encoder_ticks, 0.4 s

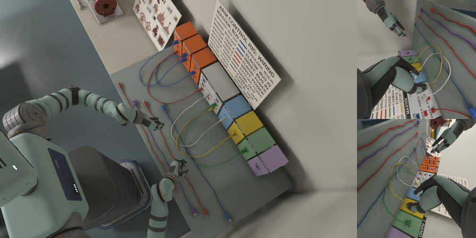R joints 22 41 -34 120 40 -66 -13, 476 -150 976, 68 -24 -70, 31 95 -2, 16, tips 13 19 104, 13 59 105, 5 36 62. L joints 25 36 -38 118 39 -67 -8, 471 99 974, 66 16 -74, -29 96 -5, 17, tips 13 -19 105, 13 -60 105, 5 -36 62. Torso joints 345. Base. Camera 376 -250 2058, 16 28 -95, 88 -48 1
2300,2511,1656,3412,2502,1297,1898,16,13,19,104,13,59,105,5,36,62,2337,2453,1611,3392,2489,1290,1956,17,13,-19,105,13,-60,105,5,-36,62,345,0,0,2048

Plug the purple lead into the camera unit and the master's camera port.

2227,2490,1710,3446,2438,1140,2050,17,13,19,104,13,59,105,5,36,62,2217,2435,1670,3453,2340,1178,2091,16,13,-19,105,13,-59,105,5,-37,61,345,0,0,2048
